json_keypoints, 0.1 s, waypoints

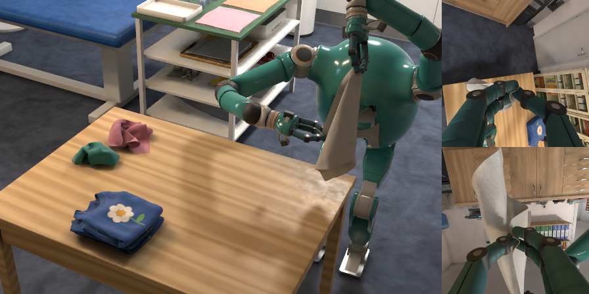R 578 9 972, 0 100 -6, -100 0 1, 0, tips 0 -5 146, 12 3 147, -12 5 147. L 574 80 1214, 64 30 -71, 77 -20 60, 0, tips 0 3 142, 12 -4 144, -12 -7 145. Base. Camera 2165 428 1978, -75 -36 -55, -45 89 2
{"right": {"points": [578.5, -111.2, 979.4, 588.2, 8.6, 971.6, 568.2, 8.5, 971.8], "thumb": [0.0, -5.4, 145.9], "index": [11.5, 3.4, 147.1], "middle": [-11.5, 4.6, 146.8]}, "left": {"points": [497.7, 44.3, 1299.4, 581.8, 78.5, 1220.2, 566.3, 82.5, 1208.1], "thumb": [0.0, 3.4, 142.1], "index": [11.5, -3.5, 143.7], "middle": [-11.5, -6.8, 145.5]}, "base": [0.0, 0.0, 0.000]}

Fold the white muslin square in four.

{"right": {"points": [569.9, -123.5, 994.8, 583.7, -5.2, 977.0, 563.7, -4.6, 976.5], "thumb": [0.0, 11.3, 137.0], "index": [11.5, -10.2, 140.4], "middle": [-11.5, -8.5, 140.5]}, "left": {"points": [496.0, 48.3, 1299.7, 580.3, 82.0, 1220.5, 564.2, 86.1, 1207.9], "thumb": [0.0, -5.9, 137.1], "index": [11.5, 2.2, 141.0], "middle": [-11.5, 1.9, 141.0]}, "base": [-0.3, 0.3, 0.000]}
